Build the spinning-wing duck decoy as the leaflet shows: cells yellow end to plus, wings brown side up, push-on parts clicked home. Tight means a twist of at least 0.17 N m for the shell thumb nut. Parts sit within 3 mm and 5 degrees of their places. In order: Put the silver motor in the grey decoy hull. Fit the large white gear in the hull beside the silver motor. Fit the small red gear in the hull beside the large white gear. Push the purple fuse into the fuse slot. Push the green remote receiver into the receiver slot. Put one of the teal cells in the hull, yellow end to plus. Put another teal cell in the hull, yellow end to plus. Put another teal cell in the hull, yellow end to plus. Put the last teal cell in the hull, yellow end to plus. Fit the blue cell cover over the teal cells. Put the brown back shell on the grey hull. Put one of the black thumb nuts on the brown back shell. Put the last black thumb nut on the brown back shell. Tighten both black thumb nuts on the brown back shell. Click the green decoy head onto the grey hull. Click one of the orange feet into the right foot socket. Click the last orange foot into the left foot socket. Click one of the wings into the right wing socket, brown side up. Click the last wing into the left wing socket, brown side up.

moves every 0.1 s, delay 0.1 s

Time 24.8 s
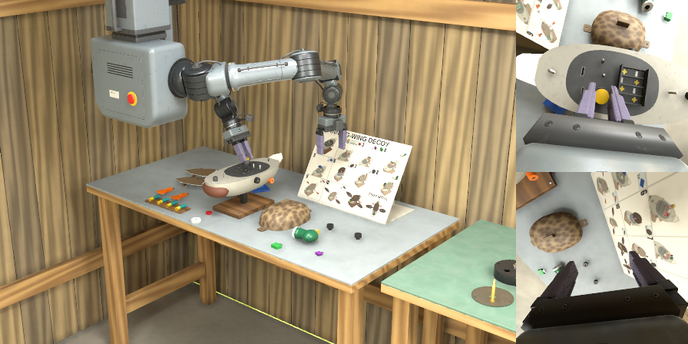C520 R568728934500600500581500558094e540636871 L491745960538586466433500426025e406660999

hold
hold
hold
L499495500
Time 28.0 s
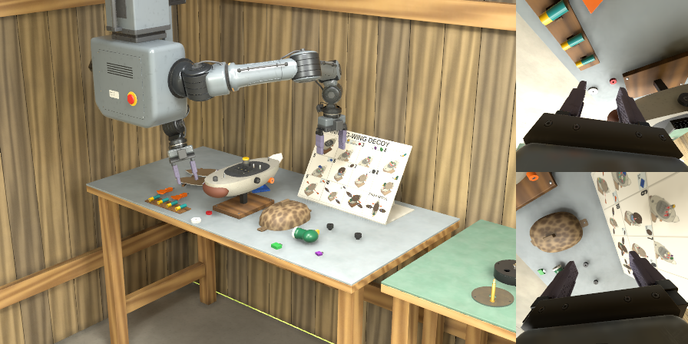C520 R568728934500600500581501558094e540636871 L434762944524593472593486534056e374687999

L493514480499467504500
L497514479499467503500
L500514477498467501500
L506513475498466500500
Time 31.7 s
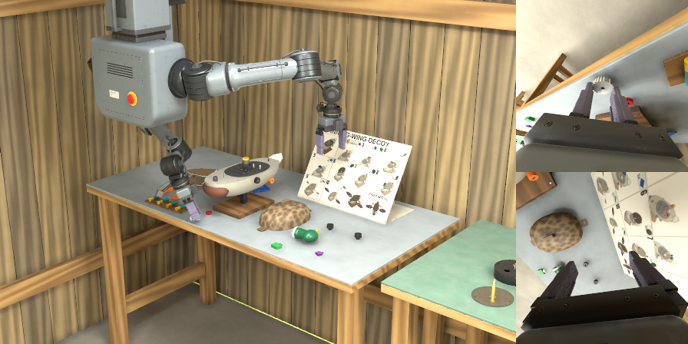C520 R568728934500600500581501558094e540636871 L442782915538593501495501600033e392713995

L473465517494504497500e482478538
L483458520491506497500e488464545
L497454520489507496500
L511454520488508495500e486451544
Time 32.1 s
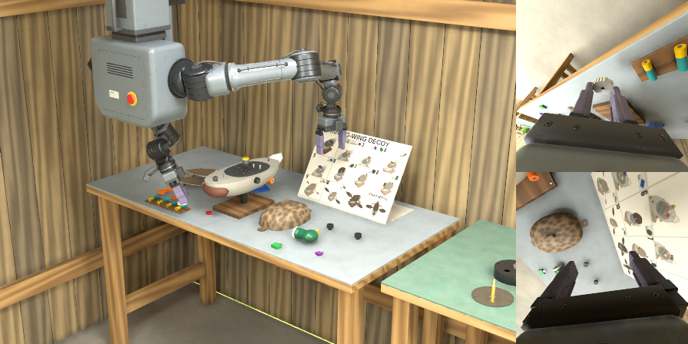C520 R568728934500600500581501558094e540636871 L433768922541591491501510600033e387704999

L521455518488508494500e485453537
L532457517489508493500e487459528
L536461517490508494500e491464521
L539465517493507495500e501467515
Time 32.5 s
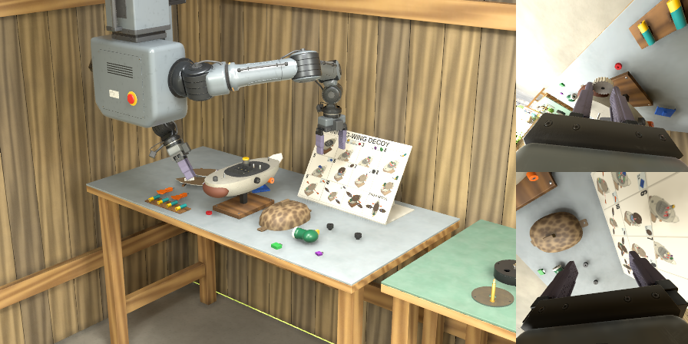C520 R568728934500600500581501558094e540636871 L443747931547582468516528595033e381680999

L541468517496506496500e511470509
L543471516500505498500e522472505
L544474517504504499500e532470499
L546477518508502501500
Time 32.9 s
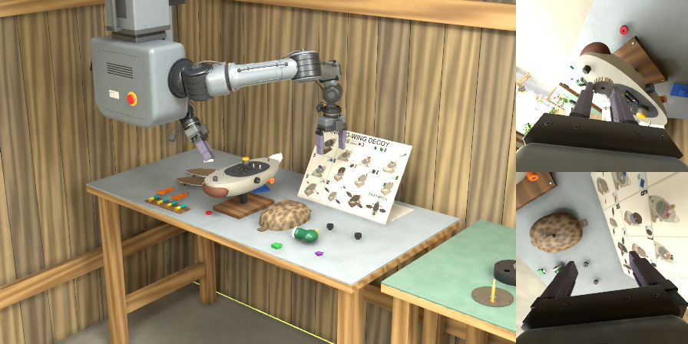C520 R568728934500600500581501558094e540636871 L462733939547579461526530592033e390667999

L547480519510500503500
L548485518511499504500
L549490518512498505500
L549499519513497505500e545476474
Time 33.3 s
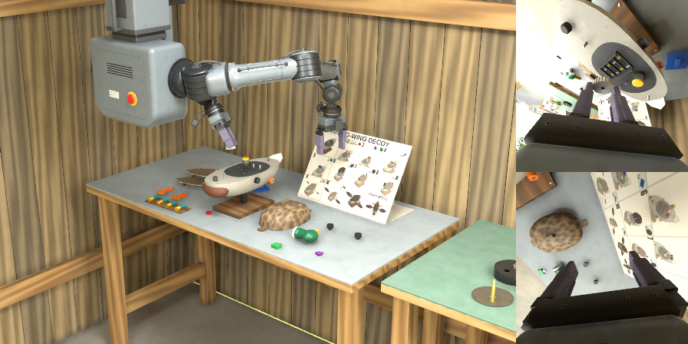C520 R568728934500600499581500558094e540636871 L480726946544585471526519595033e404657999

L546509518512497504500e539484473
L531527514510498503500e528501477
L516541509508499502500e517514484
L502539504
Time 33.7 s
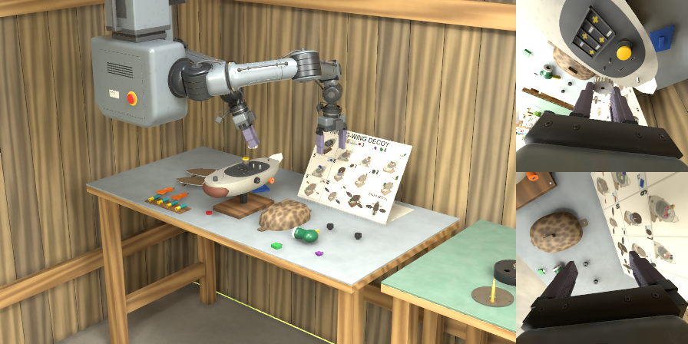C520 R568728934500600500581500558094e540635871 L499730953538592488521504598033e421651999

L496526501502500500500
L495514501
hold
hold
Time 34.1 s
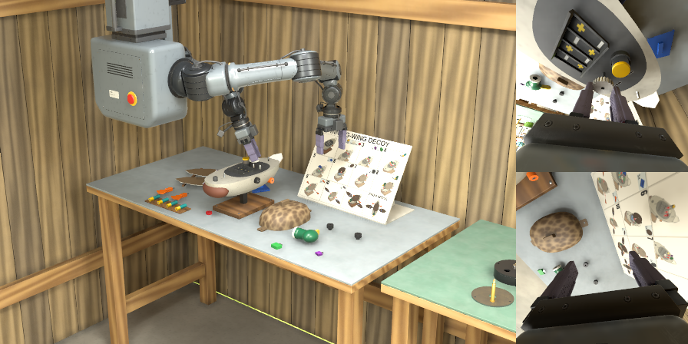C520 R568728934500600500581501558094e540636871 L499742954538592492521500598033e423657999

hold
L499504499500499501500
L499508499
L500509499
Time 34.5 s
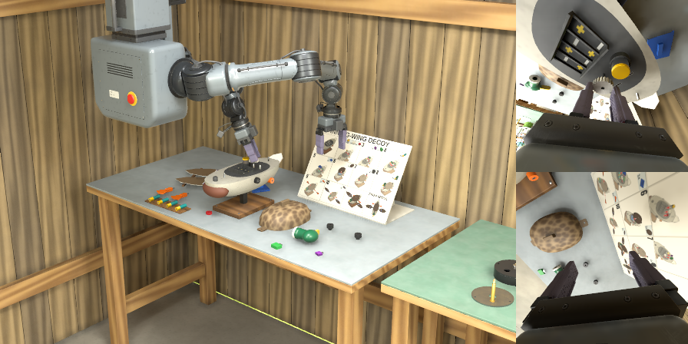C520 R568728934500600500581501558094e540636871 L499743955537593492521500598033e423658999

L500508500
L500507500
L500507500
L500507500
